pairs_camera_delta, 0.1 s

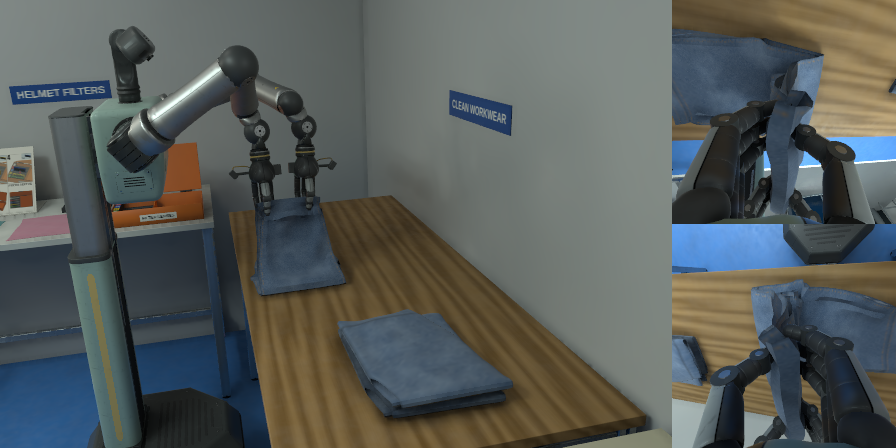R -208 -42 1833, 10 98 15, -24 -12 96, 11, tips 0 -13 143, 23 8 145, 0 15 147, -23 10 146. L -85 -58 1867, 5 99 16, 25 14 -96, 10, tips 0 10 143, 23 -12 145, 0 -18 147, -23 -13 145. Base. Camera 1558, -5 -95 -32

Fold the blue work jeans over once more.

R: position x=-7 y=+12 z=+34 rotation rx=+0.1 ry=+0.0 rz=-0.1 grip=-11 thumb thumb_x=+0 thumb_y=+16 thumb_z=-8 index index_x=+0 index_y=-7 index_z=-3 middle middle_x=+0 middle_y=-12 middle_z=-5 ring ring_x=+0 ring_y=-9 ring_z=-4 | L: position x=-7 y=+12 z=+33 rotation rx=-0.3 ry=+0.0 rz=+0.0 grip=-10 thumb thumb_x=+0 thumb_y=-15 thumb_z=-8 index index_x=+0 index_y=+8 index_z=-3 middle middle_x=+0 middle_y=+12 middle_z=-4 ring ring_x=+0 ring_y=+7 ring_z=-2 | base forward=+0 left=+0 turn_left=+0.0
